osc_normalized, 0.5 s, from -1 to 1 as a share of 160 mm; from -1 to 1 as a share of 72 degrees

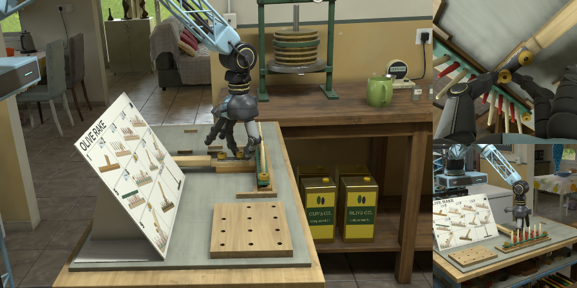R 819 48 76, 0 0 -100, -67 74 0, 24, tips 0 -25 175, 30 119 162, 0 22 178, -30 122 159. Base. Camera 835 -1228 565, -6 94 -34, 100 5 -5

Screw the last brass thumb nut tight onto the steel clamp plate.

[0.006, 0.002, -0.002, 0.000, 0.001, -0.516, 0.91, 0.000, 0.004, -0.003, 0.000, -0.057, 0.049, 0.000, 0.004, 0.000, 0.000, -0.041, 0.031, 0.000, 0.000, 0.000]
